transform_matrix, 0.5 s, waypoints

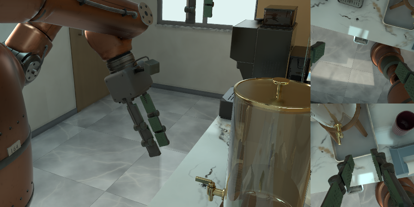R 480 208 370, 43 3 -90, 4 -100 -1, 39. L 450 545 597, 0 0 -100, 0 -100 0, 138. Camera 770 -382 735, -41 83 -38, 89 45 0
right matrix: 0.902 0.041 0.430 0.480 0.032 -0.999 0.027 0.208 0.431 -0.010 -0.902 0.370; gripper: 0.039
left matrix: 1.000 0.000 -0.001 0.450 0.000 -1.000 -0.001 0.545 -0.001 0.001 -1.000 0.597; gripper: 0.138

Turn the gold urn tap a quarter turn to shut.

right matrix: 0.906 0.037 0.422 0.464 0.035 -0.999 0.012 0.200 0.422 0.004 -0.907 0.384; gripper: 0.106
left matrix: 1.000 0.000 0.000 0.450 0.000 -1.000 0.000 0.545 0.000 0.000 -1.000 0.597
